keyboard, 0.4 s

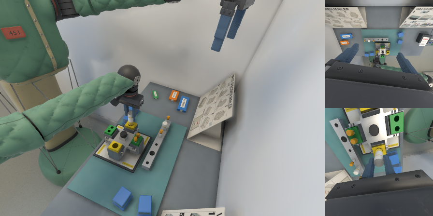R -91 553 531, 0 100 0, -94 0 35, 27. L 173 132 412, 0 100 0, -56 0 -83, 110. Base. Camera 740, 7 68 73, 99 -11 0

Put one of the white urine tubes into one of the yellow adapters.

R> f35 x3
